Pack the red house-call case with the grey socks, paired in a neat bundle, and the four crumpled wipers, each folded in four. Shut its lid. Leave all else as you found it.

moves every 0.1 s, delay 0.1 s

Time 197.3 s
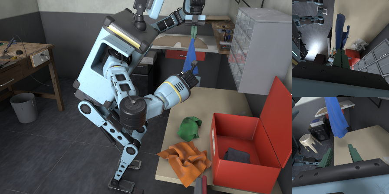C529 R557620509519542589598501478050e489605410 L568577558491591459598500478002e561560650

hold
hold
hold
L500500500500501500500
R500501501 L500500500501504498500
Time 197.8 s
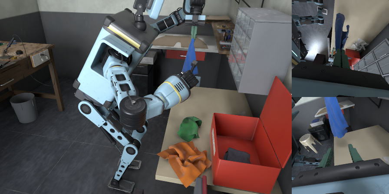C529 R557620509519542589598501478050e489605410 L568577558491591459597500477002e561560650

R500502503 L500500500501507496500
R501503505501500500500 L501500500502511493500
R501503505 L501500500502514492500
R501504505501500500500 L501500499502516491500
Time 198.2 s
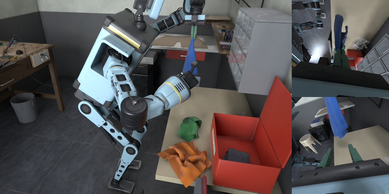C529 R558621511519541589598501478050e490606411 L568577558493592462592492463002e562560648

R501504505501500499500 L501500500502516491500
R502503506 L500500500502516491500
R501503506501500500500 L500500500502516490500e501497496
R501504506501500500500 L501501499502516490500
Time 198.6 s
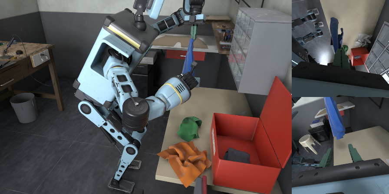C529 R558622514520540590598500478050e492608412 L569577558497594466579481441002e563560645

R501504505501500500500 L501500499502515491500
R501504505501500500500 L501500499502515491500
R501503506501500500500 L501500500503516491500
R501503506501500500500 L501500499503516491500
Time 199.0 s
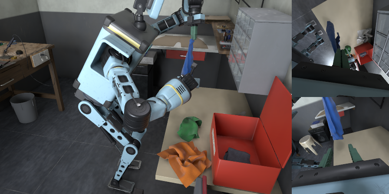C529 R559624516520538590598501479050e493609413 L569577557502595469560474424002e564560643

R502504506501500500500 L501500499502515491500e500498499
R502504505501500499500 L501500499502515491500
R501503505501500499500 L501500500502516491500
R501503505501501500500 L501500499502516491500
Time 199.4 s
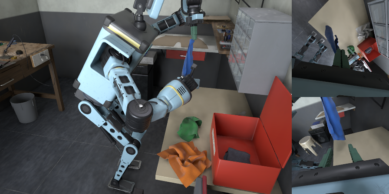C529 R559625518520537591598500479050e494611414 L570577557508595471537470412002e564559642

R501504506501500500500 L501500499502516491500
R501504506501500500500 L501500499502515491500
R501504506501500500500 L501500499502515491500
R501504506501500500500 L501499499502516491500
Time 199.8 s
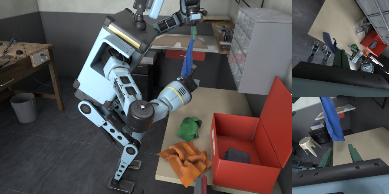C529 R560627521520536591598501478050e496613415 L570577557514595471511469405002e565560642

R501503505501500500500 L501499499502516491500e499499501
R501502504501500500500 L501500499502512493500
R501502503 L501500499501508495500
L500500499500504497500
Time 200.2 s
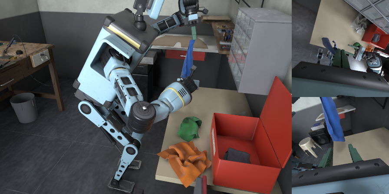C529 R560628523520534592598501478050e497614416 L570577556518594470490472405002e565560642

hold
hold
hold
hold
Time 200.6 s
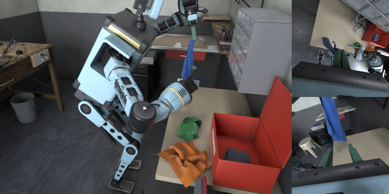C529 R560628523520534592598501478050e497614416 L570577556519593470489472405002e565560642

hold
hold
hold
hold
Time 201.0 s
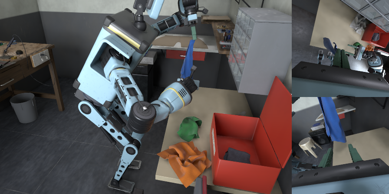C529 R560628523520534592598501478050e497614416 L570577556519593470489472405002e565560642

hold
hold
hold
hold
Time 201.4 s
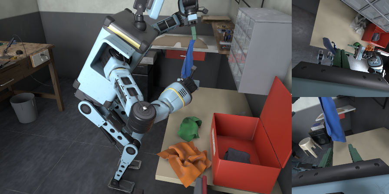C529 R560628523520534592598501478050e497614416 L570577556519593470489472405002e565560642

hold
hold
hold
hold
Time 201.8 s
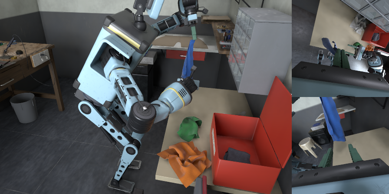C529 R560628523520534592598501478050e497614416 L570577556519593470489472405002e565560642

hold
hold
hold
hold
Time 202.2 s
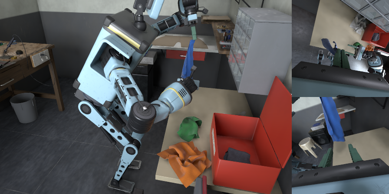C529 R560628523520534592598501478050e497614416 L570577556519593470489472405002e565560642

hold
hold
hold
hold
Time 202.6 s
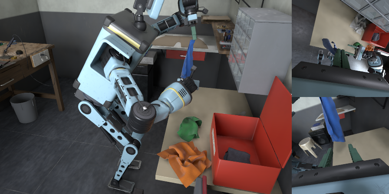C529 R560628523520534592598501478050e497614416 L570577556519593470489472405002e565560642

hold
hold
hold
hold
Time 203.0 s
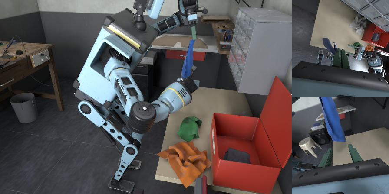C529 R560628523520534592598501478050e497614416 L570577556519593470489472405002e565560642

hold
hold
hold
hold
hold
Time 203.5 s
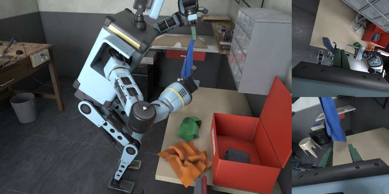C529 R560628523520534592598501478050e497614416 L570577556519593470489472405002e565560642

hold
hold
hold
hold
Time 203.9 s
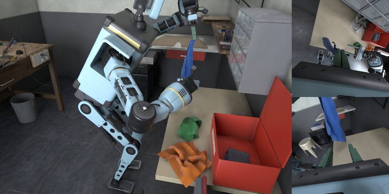C529 R560628523520534592598501478050e497614416 L570577556519593470489472405002e565560642

hold
hold
hold
hold
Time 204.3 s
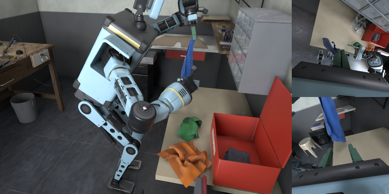C529 R560628523520534592598501478050e497614416 L570577556519593470489472405002e565560642

hold
hold
hold
hold
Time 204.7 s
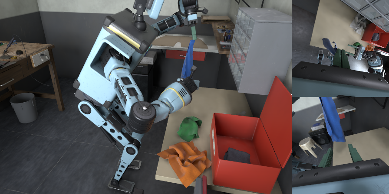C529 R560628523520534592598501478050e497614416 L570577556519593470489472405002e565560642

hold
hold
hold
hold
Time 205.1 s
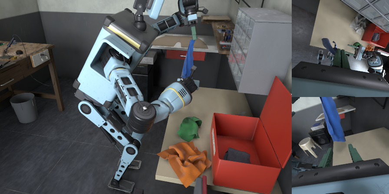C529 R560628523520534592598501478050e497614416 L570577556519593470489472405002e565560642

hold
hold
hold
hold
R499498505501498499490
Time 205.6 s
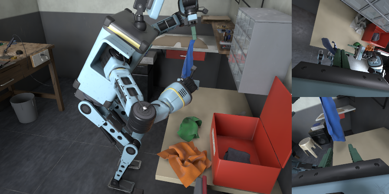C529 R560628523520534592598501478050e497614416 L570577556519593470489472405002e565560642

R499495512501496499500
R498492518501495500500
R498490521501493500500
R498489523502492500500
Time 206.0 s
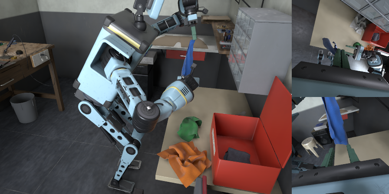C529 R559625530513533594599500486040e503616420 L570577556519593470489472405002e565560642

R498490523502493500500
R498492518501494500500
R499495512501496500500e511498507 L500500500500501500500
R500497506
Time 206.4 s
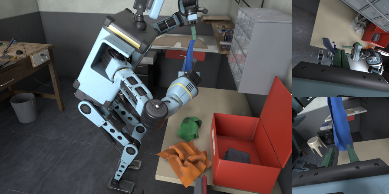C529 R559622538504531595600501495040e510617425 L570577556519593470489472405002e565560642

hold
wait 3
R500501504
R499501508
R499502512
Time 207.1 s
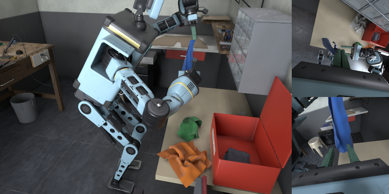C529 R559622539504530595600501495040e511617426 L570577556519593470489472405002e565560642

R499503514
R500503515
R500503515
R500503512
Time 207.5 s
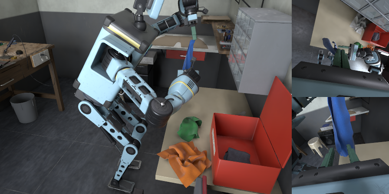C529 R559623545504530595600501495040e515617430 L570577556519593470489472405002e565560642

R500501508
R500501504
hold
hold
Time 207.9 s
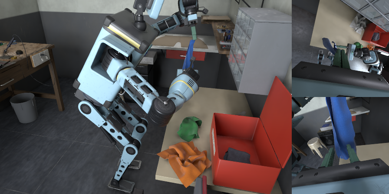C529 R559624548504530595600501495040e517617431 L570577556519593470488472405002e565560642

hold
hold
hold
hold
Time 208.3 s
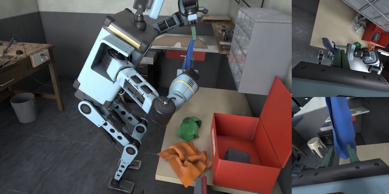C529 R559624548504530595600501495040e517617431 L570577556519593470488472405002e565560642

hold
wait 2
R500500500500500500460
hold
hold
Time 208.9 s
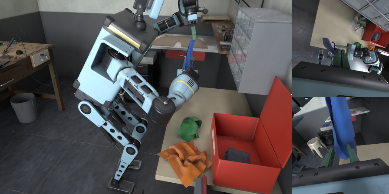C529 R559624548504530595600501495033e517617431 L570577556519593470488472405002e565560642

hold
hold
hold
hold
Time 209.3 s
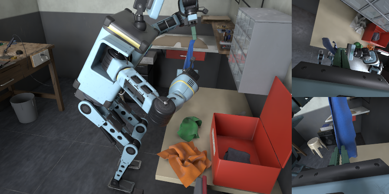C529 R559624548504530595600501495008e517617431 L570577556519593470488472405002e565560642

hold
hold
hold
hold
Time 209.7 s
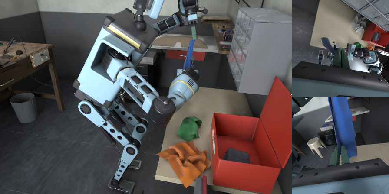C529 R559624548504530595600501495008e517617431 L570577556519593470488472405002e565560642

hold
hold
hold
hold
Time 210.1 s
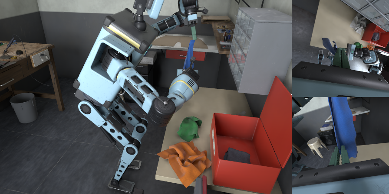C529 R559624548504530595600501495008e517617431 L570577556519593470488472405002e565560642

hold
hold
hold
hold
hold
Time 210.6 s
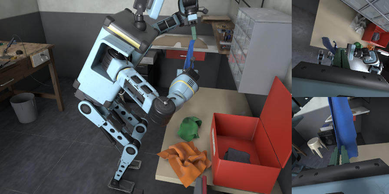C529 R559624548504530595600501495008e517617431 L570577556519593470488472405002e565560642

hold
hold
hold
hold
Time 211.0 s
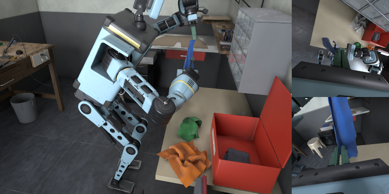C529 R559624548504530595600501495008e517617431 L570577556519593470488472405002e565560642

hold
hold
R498499497497500500500 L499501502500496502500
R497497493494501500500 L498504504500492504500
R496496489490502500500 L497506505501489505500
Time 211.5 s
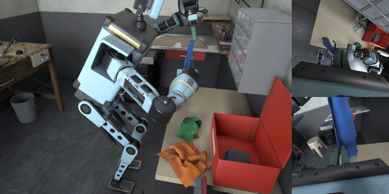C529 R558623547505534594600501495008e517615430 L570578557518594471495471404002e564560642

R494495487488503501500 L496508506501487506500
R493494487487503501500 L496509507501485507500
R493495486487503501500 L496509507501485507500
R494495486487503501500 L496508507500485507500
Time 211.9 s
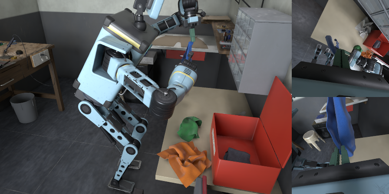C529 R555621541509551586599500490008e517603426 L568582560515596476518473405002e564561643

R494495486487503501500 L496508507500485507500
R493494486487503501500 L495509507501485507500e497499506
R493494485487503501500 L495509507501485507500
R493494485487503501500 L496508506500484507500
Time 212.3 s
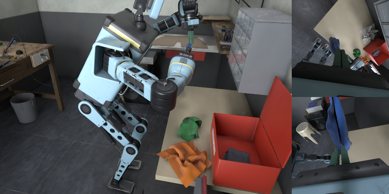C529 R553618535512566574599499485008e518593424 L566585563510597479541477412002e563561646

R494494486487503502500 L496509506500485508500
R494494486487502502500e503475502 L495509507501485507500
R493493488487501502500 L494509507502485507500
R493491489487501504500 L492510506503485506500
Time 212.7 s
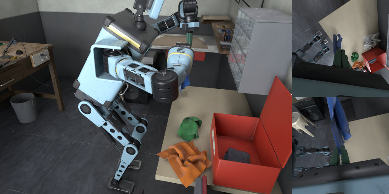C529 R550615529512580559598499481008e519583424 L564589565504598482562484424002e562562648

R493490491488500505500 L492511505503485506500
R494490492488500505500 L492511505503484506500
R493490492488500505500 L491511506503484506500e498499503
R493489491488499505500 L491510506503485505500e497497504
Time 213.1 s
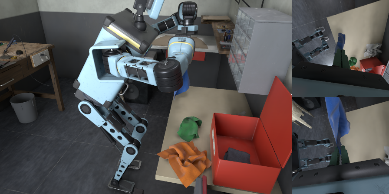C529 R547611525506590544598503481008e522574428 L561594568499599488580493440002e562562649

R493489491488499505500 L491510505503485505500
R494490491488500506500 L491511505503485506500
R493490492488500506500 L492511505503485506500
R493489492487500505500 L492511505503485506500
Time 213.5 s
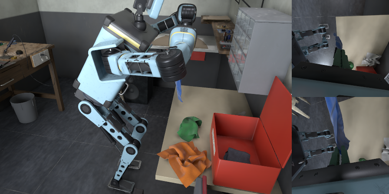C529 R544606521498596528598508480008e525566433 L557599570494599491591502459002e561563650

R493489492488500505500 L491510505503485506500
R495491493490500504500 L492508504503488505500
R497494495493500503500 L495505503502492503500
R498497497 L498503502501496501500
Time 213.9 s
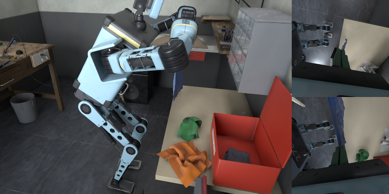C529 R541602518492599514597511479002e527560438 L554602572488599494597510476002e561564651

L500501501
hold
hold
hold
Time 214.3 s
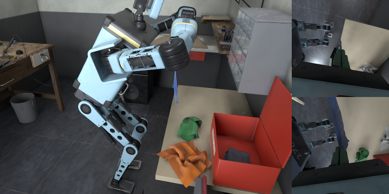C529 R541602518492599513597511479002e527560438 L553602572488599494597510477002e561564651

hold
hold
hold
hold
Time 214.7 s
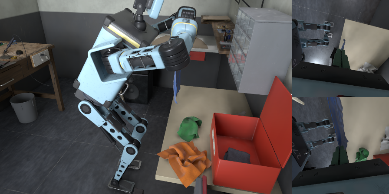C529 R541602518492599513597511479002e527560438 L553602572488599494597510477002e561564651

hold
hold
hold
hold
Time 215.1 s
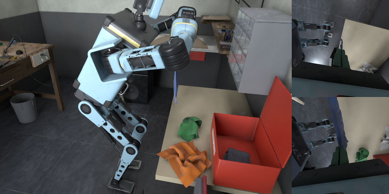C529 R541602518492599513597511479002e527560438 L553602572488599494597510477002e561564651

hold
hold
hold
hold
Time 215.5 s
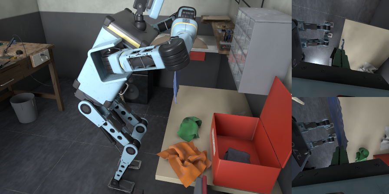C529 R541602518492599513597511479002e527560438 L553602572488599494597510477002e561564651

hold
hold
hold
hold
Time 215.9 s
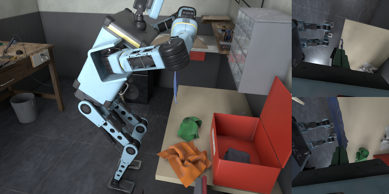C529 R541602518492599513597511479002e527560438 L553602572488599494597510477002e561564651

hold
hold
hold
hold
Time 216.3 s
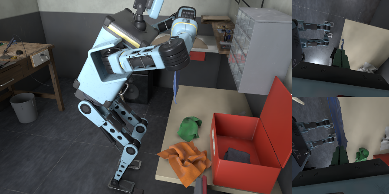C529 R541602518492599513597511479002e527560438 L553602572488599494597510477002e561564651

hold
hold
hold
hold
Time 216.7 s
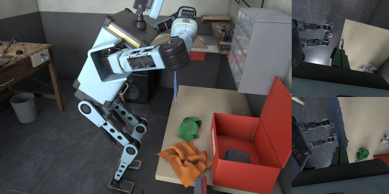C529 R541602518492599513597511479002e527560438 L553602572488599494597510477002e561564651

hold
hold
hold
R493503501500500501500 L493503502501500502500
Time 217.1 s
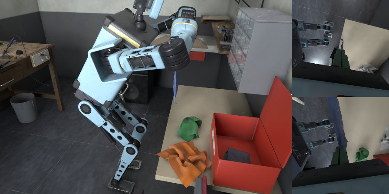C529 R541602518492599513597511479002e527560438 L553602572488599494597510477002e561564651

R485507503501499503500 L485507504501500503500
R478512505501499505500 L479511505501500504500e497500504
R477517505501500505500e501506499 L477516505501501505500e498503504
R484524503e501509497 L485524504
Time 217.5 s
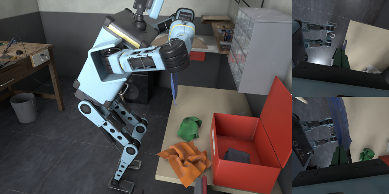C529 R533607520486598514596516479002e527562438 L545607573482598495596516478002e561565653

R492531501e503516497 L493531502
R497534500e504519499 L498534501
R499535500e503518497 L500535500
R505533499500500499500e503517498 L506533499500500498500
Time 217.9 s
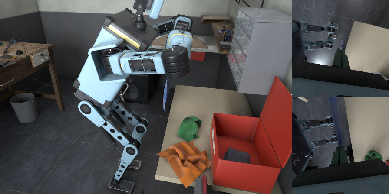C529 R531621521485598514596517479002e529569437 L544621574481598495596517477002e562572653

R512531497500500497500e502515498 L513530498500500496500
R517531496499500495500 L518530497499500495500
R520530496499500494500 L520530496499500495500
R523526496499501493500 L523526495499500494500
